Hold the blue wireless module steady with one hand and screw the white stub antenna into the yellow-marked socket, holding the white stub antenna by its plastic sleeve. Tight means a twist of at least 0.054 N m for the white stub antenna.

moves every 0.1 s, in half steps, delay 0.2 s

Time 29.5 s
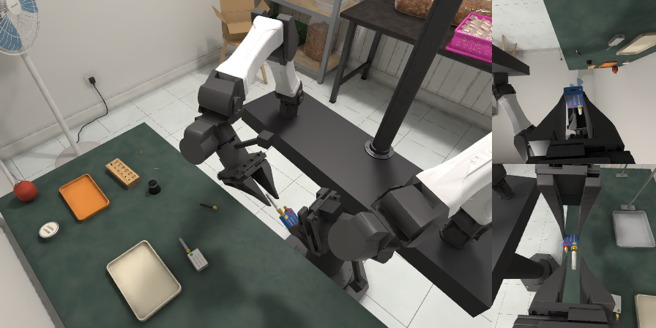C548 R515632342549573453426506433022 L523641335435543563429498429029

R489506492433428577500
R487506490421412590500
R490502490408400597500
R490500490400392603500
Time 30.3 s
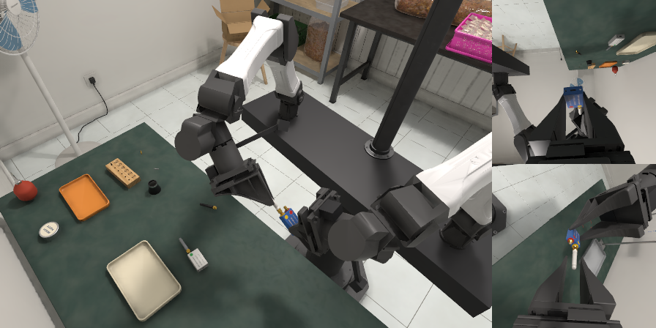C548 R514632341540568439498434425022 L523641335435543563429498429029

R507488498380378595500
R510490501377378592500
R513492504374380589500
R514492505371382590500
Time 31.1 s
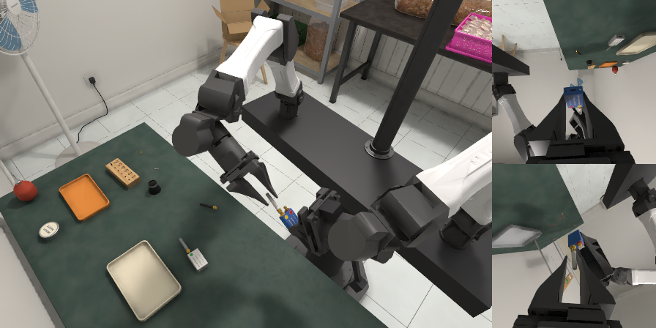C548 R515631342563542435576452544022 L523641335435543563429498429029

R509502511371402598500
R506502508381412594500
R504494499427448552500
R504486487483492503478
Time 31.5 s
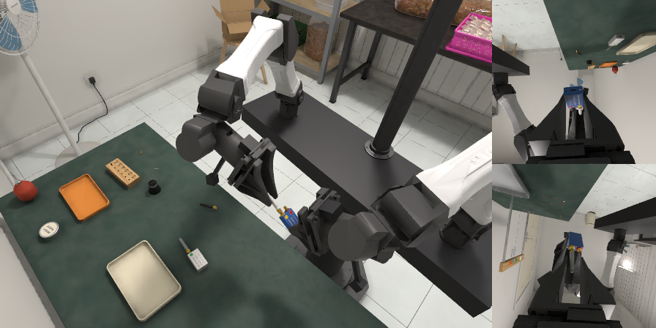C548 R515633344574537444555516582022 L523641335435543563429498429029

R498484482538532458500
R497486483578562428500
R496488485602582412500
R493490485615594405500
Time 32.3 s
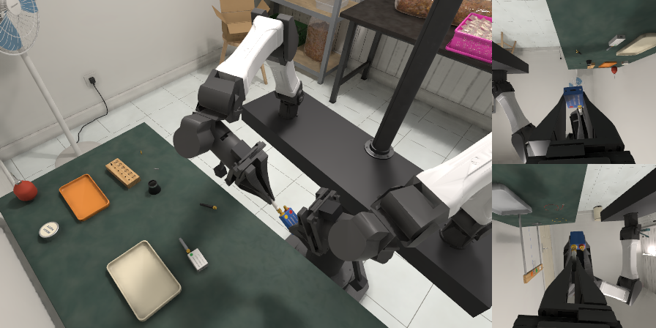C548 R515631342567539437574474563006 L523641336435542563430500428029

R494510497625622403500
R493512499622624404500
R492516500620626405500
R492518503619628404500 L501500499
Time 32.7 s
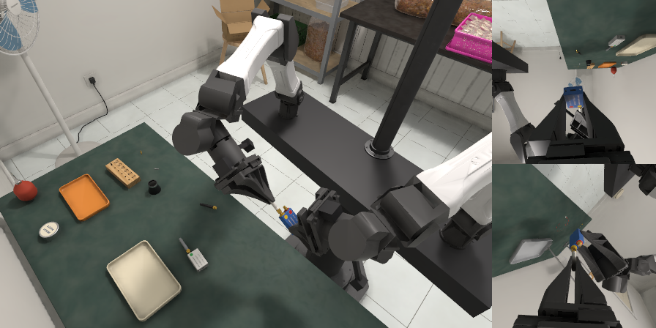C548 R514631342553550432568427500006 L523641336435542563431500428029

R493518504619628401500
R496516507619628398500
R500514508617626394500
R503508508616624389500
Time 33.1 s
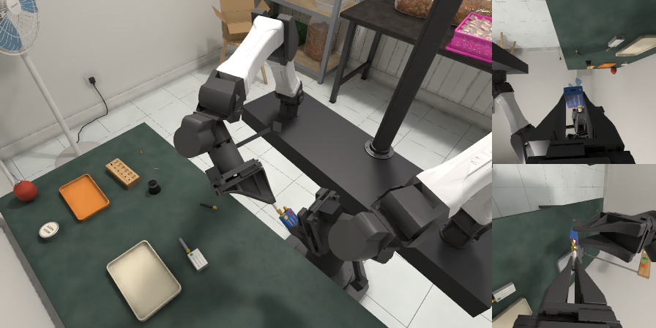C548 R514631341543563436520424439006 L523641335435543563430500428029

R506504508614622385500
R507500507607616387500
R506500506585592407500
R506500506561564431500
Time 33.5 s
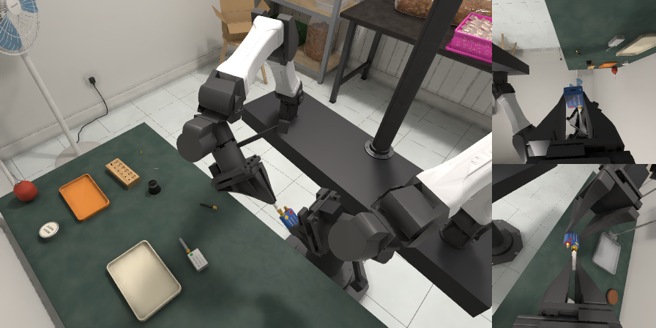C548 R515632342543572446456465418006 L524641335435543563430499429029

hold
R504498504522522471500
R506498503510510484516
R503500500492490506500
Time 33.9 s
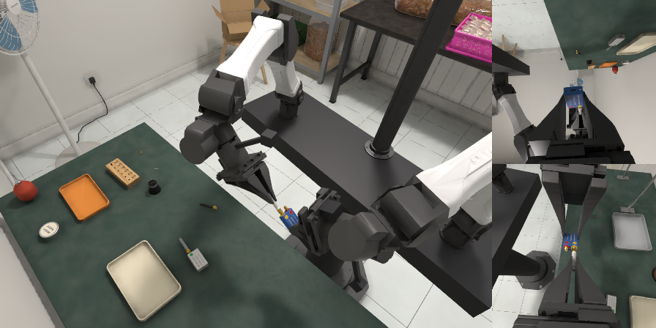C548 R514632342548574453427503431006 L523641335435543563429498429029

R499502499471468530500
R493502496454448550500
R490504493437432570500
R487504490422416586500
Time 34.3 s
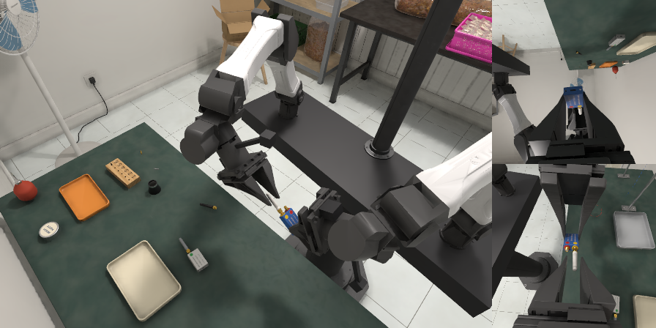C548 R515632342548574453429502430022 L524641335435543563429498429029

R486504489408402600500
R487502490395390608500
R490500490386382612500
R493496493380376612500
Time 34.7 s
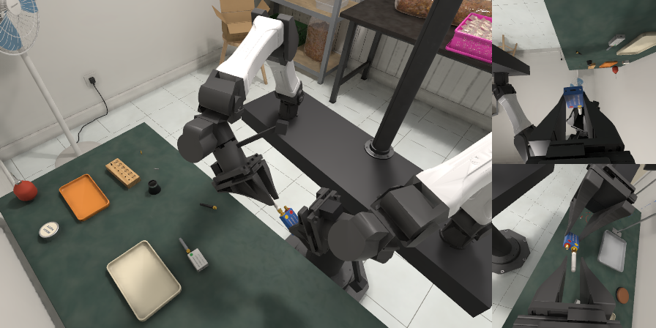C548 R515631342542571444468453417022 L524641335435543563429498429029

R499492496376372611500
R503492500373368608500
R507492504370368605500
R513494507367368602500
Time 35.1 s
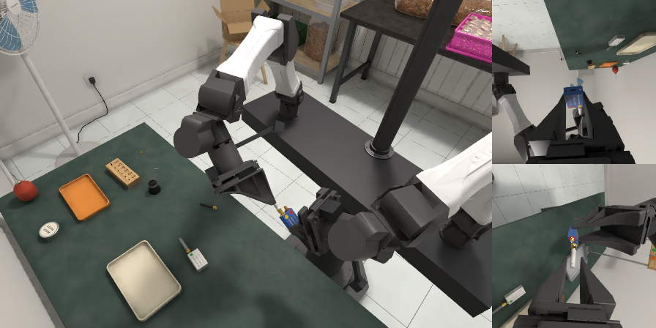C548 R514631341543562434527422444022 L524641335435543563429498429029

R516496510364370600500
R517496508360374598500
R517498508357378598500
R516502510357384601500
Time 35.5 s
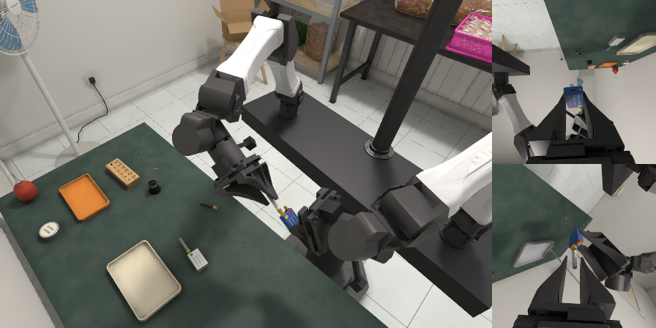C548 R515631342557547432573433514022 L524641335435543563429498429029

R514504511357388604500
R513508513360392609500
R512508514371402604500
R509500506420442559500
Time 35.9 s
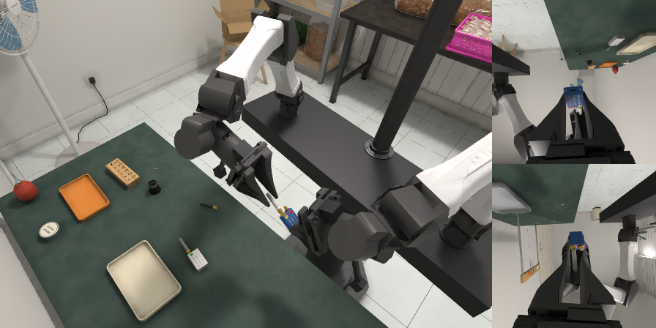C548 R515632342571537440566494575022 L524641335435543563429498429029

R508490497479486507478
R504488493536528460500
R500488489577560430500
R497488489601580411500
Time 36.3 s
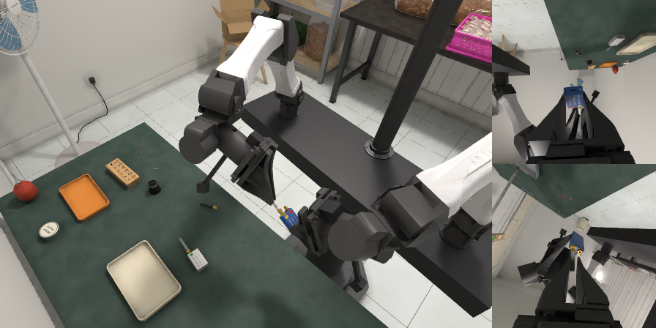C548 R515632343575539446540540583007 L524641336436543564429498429029

R496488487615594402500
R494490489619602401500
R494494492623608399500
R496500496624614401500
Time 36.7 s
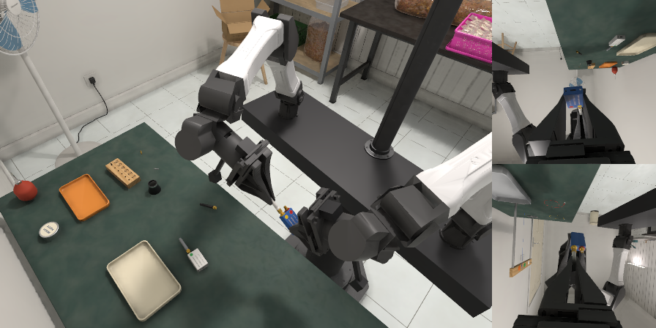C548 R515632342570538439569490572006 L523641336435542563430499429029

R496504499626618402500
R494506500625622403500
R494510500622624404500
R493512502622628404500
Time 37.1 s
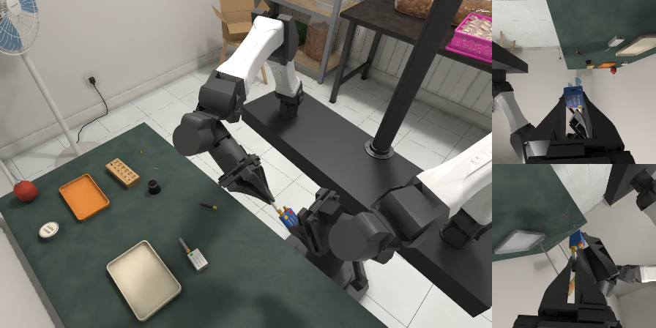C548 R514631342557547432574436518006 L523641335435542563431500428029

R492516503622630404500
R493516504620630402500
R494516506620628399500
R497512509619626395500
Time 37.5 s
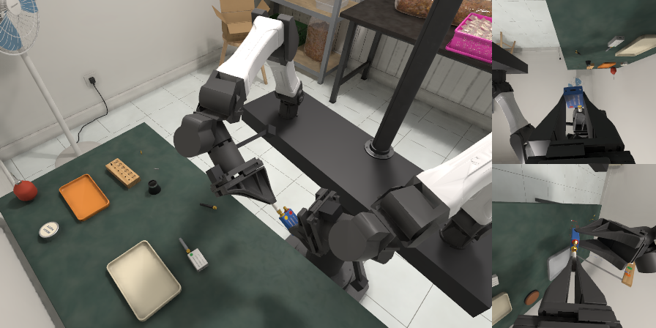C548 R515631341545560434535420452006 L523641335435543563431500428029

R500508508617624391500
R503504508616622387500
R502500507609616388500
R502500507586592408500
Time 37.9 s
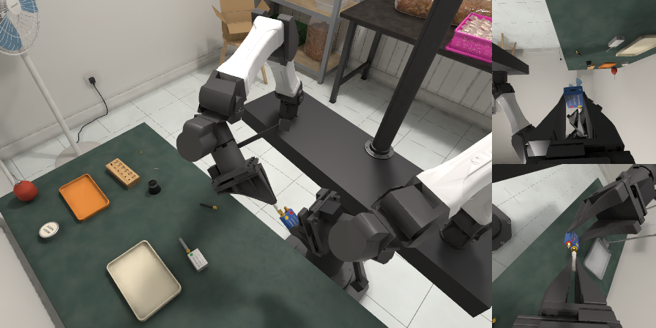C548 R515632341542571443471451418006 L524642335435543563430499429029

R501500504561564434500
R501498504539540457500
hold
R501498501511510486516
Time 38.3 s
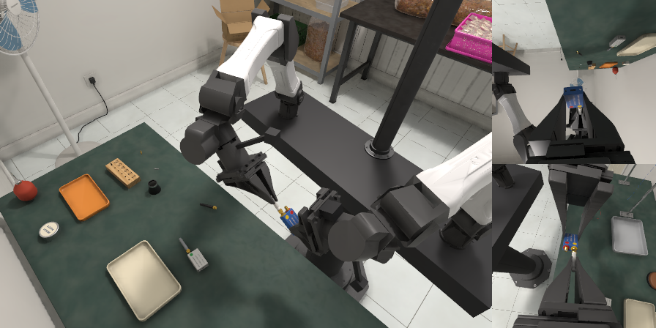C548 R515632342548573452430499429006 L524642336436543563429499429029

R500500500492490509500
R496502496472468532500
R491504494454448553500
R487506493439432572500
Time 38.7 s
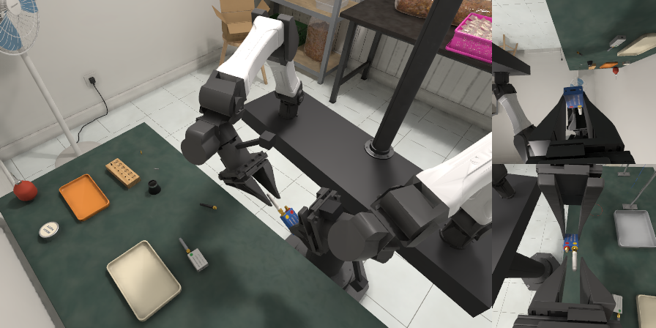C548 R515632343549574454427506432022 L524642336436543563429499429029

R483506489422416589500
R484504487408402600500
R484500487395388608500
R489498489386380612500
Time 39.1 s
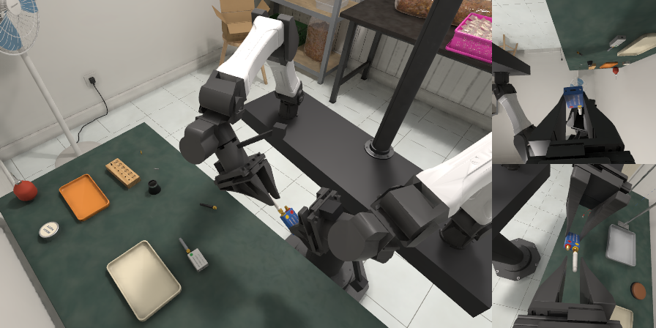C548 R515632342544573449449473418022 L524642336436543563429499429029

R491494492380374612500
R497490492376370608500
R503490497373368605500
R507490501370366602500
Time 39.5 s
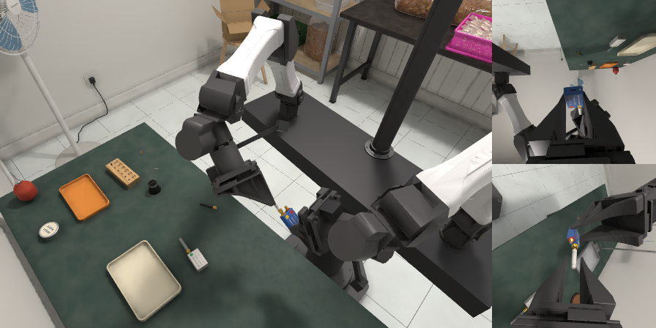C548 R514632341541566437510428431022 L524642336436543563429499429029

R510492504366368601500
R513494507363368598500
R513496507359372600500
R516498507356376600500
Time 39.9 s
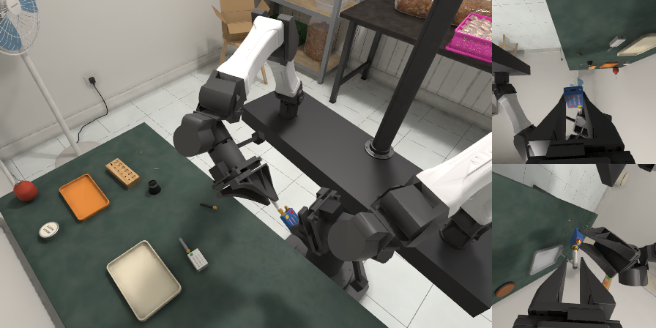C548 R515632342552552432566425494022 L524642336436543563429499429029

R514500508356382600500
R513504510359388602500
R510506513360390607500
R509504511371402601500
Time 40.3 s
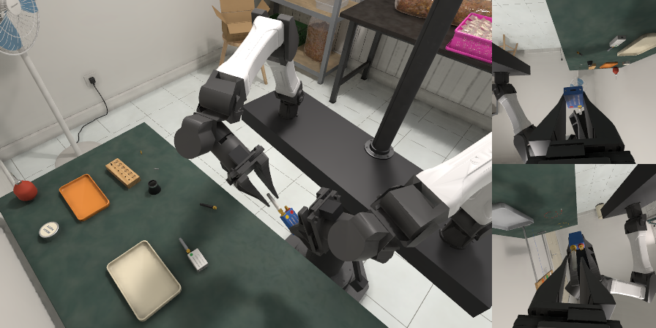C548 R515632343568539438573476564022 L524642336436543563429499429029

R507498504420442559500
R506488494477488506478
R503486489535530461500
R500488489577560430500
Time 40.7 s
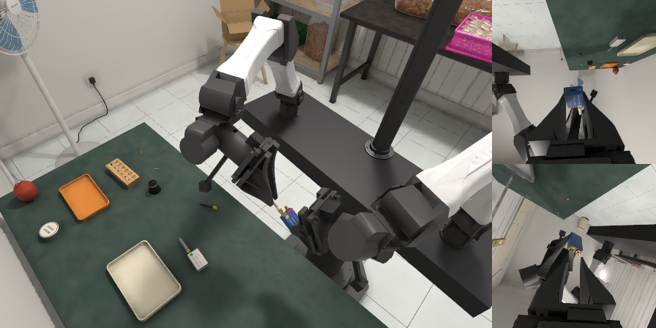C548 R515633344575540447540538584020 L524642336436543563429499429029

R497488489601580411500
R493488487612594405500
R493490487619602404500
R493494490623610402500
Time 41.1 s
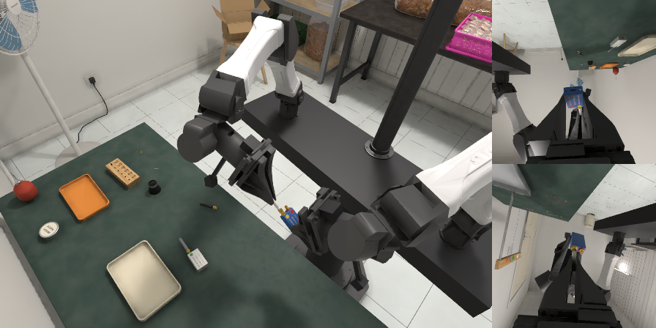C548 R515632343572538442561505579006 L524642336436543564430500429029

R494500494625614403500
R494504497625620403500
R493506499625624403500
R492510500623626405500
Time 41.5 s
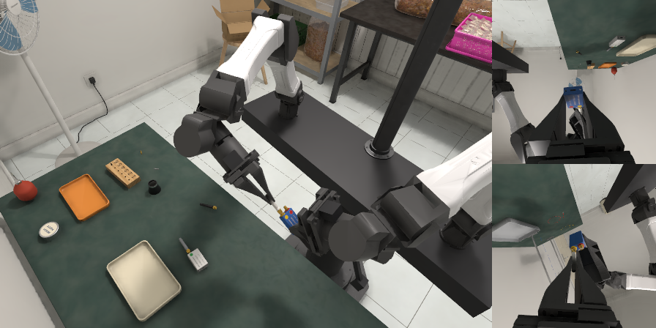C548 R515632342561544434577447535006 L524641336435542563430501428029

R489514500620630405500
R489518503620630405500
R490518504619632404500
R493518507619630401500
